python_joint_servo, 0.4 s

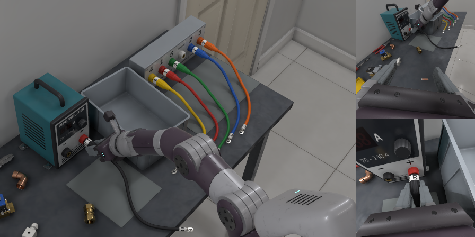R joints 13 28 49 58 93 12 79, 668 -279 59, 73 5 -68, 3 -100 -4, 23. L joints 10 -8 30 133 103 51 7, 394 76 182, 55 -67 -50, -84 -45 -31, 94. Torso joints 670. Camera -108 443 1343, 38 -56 -73, -76 -64 9
right.servo_j([0.225, 0.487, 0.850, 1.010, 1.618, 0.217, 1.377])
right.gripper.move(0.023)
left.servo_j([0.180, -0.142, 0.527, 2.325, 1.790, 0.895, 0.123])
left.gripper.move(0.094)
torso.move(0.670)

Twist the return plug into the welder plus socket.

right.servo_j([0.255, 0.537, 0.774, 1.047, 1.595, 0.306, 1.447])
right.gripper.move(0.036)
left.servo_j([0.180, -0.144, 0.527, 2.326, 1.790, 0.895, 0.122])
